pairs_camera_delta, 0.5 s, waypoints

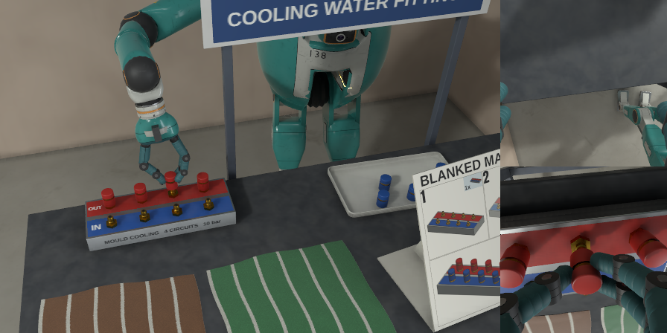R -178 21 1194, 18 89 43, 97 -24 10, 15, tips 0 -17 145, 12 14 146, -12 17 146. L 727 -263 1258, 1 84 54, -100 5 -5, 126, tips 0 75 145, 12 -74 147, -12 -74 147. Base. Camera 877, -1 -77 -64

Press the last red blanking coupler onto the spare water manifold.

R: position x=+0 y=+7 z=+6 grip=-15 thumb thumb_x=+0 thumb_y=+18 thumb_z=-8 index index_x=+0 index_y=-13 index_z=-5 middle middle_x=+0 middle_y=-19 middle_z=-8 | L: position x=+0 y=+0 z=+0
